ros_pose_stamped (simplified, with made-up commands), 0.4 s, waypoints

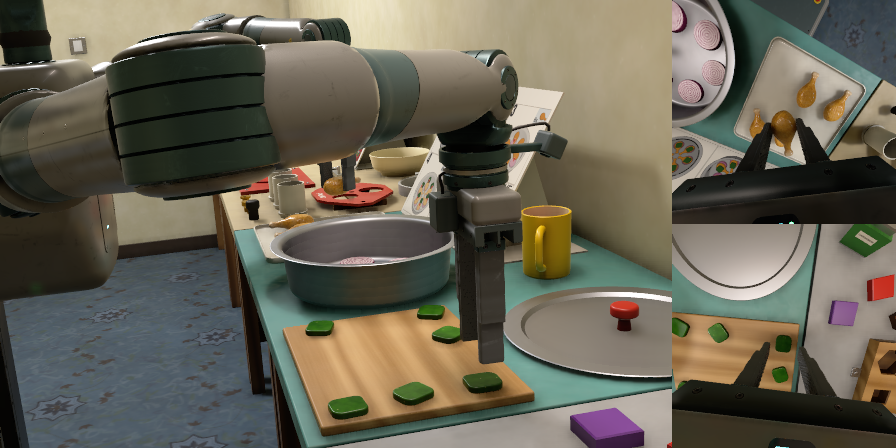R 522 -420 65, 0 0 -100, -5 -100 0, 52. L 514 270 112, 1 1 -100, -58 82 0, 45. Base. Camera 244 -1158 391, 17 96 -24, 98 -20 -7
right_pose: {position: {x: 0.5219, y: -0.4201, z: 0.0653}, orientation: {x: 1.000, y: -0.026, z: 0.000, w: 0.001}}
right_gripper: {position: 0.0516}
left_pose: {position: {x: 0.5144, y: 0.2703, z: 0.1119}, orientation: {x: -0.303, y: 0.953, z: 0.004, w: 0.006}}
left_gripper: {position: 0.0446}
base: {forward: 0.0000, left: 0.0000, turn_left: 0.000}

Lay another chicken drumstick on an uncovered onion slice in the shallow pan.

right_pose: {position: {x: 0.5218, y: -0.4202, z: 0.0653}, orientation: {x: 1.000, y: -0.026, z: 0.001, w: 0.001}}
left_pose: {position: {x: 0.4722, y: 0.1144, z: 0.1154}, orientation: {x: -0.273, y: 0.962, z: 0.001, w: 0.002}}
left_gripper: {position: 0.0414}
